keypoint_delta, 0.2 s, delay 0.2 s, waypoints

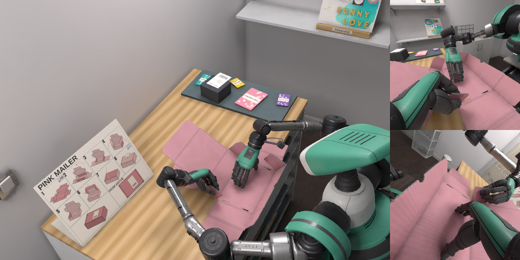R 118 1299 1067, -3 100 0, -61 -2 -79, 96, tips 15 -11 123, 21 103 125, 4 106 124, -12 107 122, -28 105 102. L -29 1241 961, 53 82 -21, -57 16 -81, 7, tips 15 -35 125, 21 -56 126, 4 -56 126, -12 -57 122, -27 -59 109. Base. Camera 2173, -6 69 72, 100 8 0

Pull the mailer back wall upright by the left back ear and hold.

R497516500509495505509503505t500501501i500502500m500498502r500500500l500499501 L504505502503499501496502492t501492498i500508499m500506500r500508500l500509500 B500500500
